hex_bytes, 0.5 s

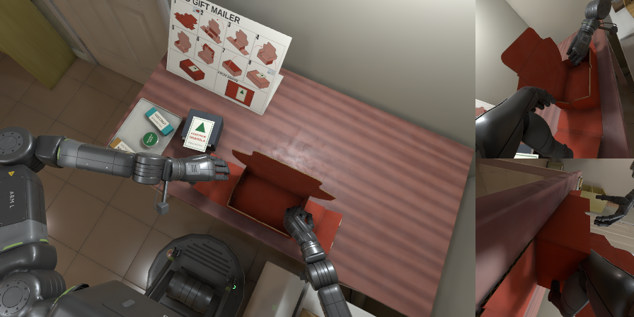R 218 943 114, 39 47 79, -90 0 44, 0, tips 15 36 105, 19 51 107, 7 45 63, -10 43 56, -22 41 51. L -78 857 193, 17 98 9, -98 18 -11, 89, tips 15 7 124, 21 -96 125, 4 -99 125, -13 -99 122, -28 -96 107. Base. Camera 1870, 1 96 29, 100 -1 0

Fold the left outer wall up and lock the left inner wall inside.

7FF8047FE800800800FEB800800800800800800800800800800800800800800800793A128B97719723DF65580275A8047FF86180680189980180188F8017FD85E803800800800
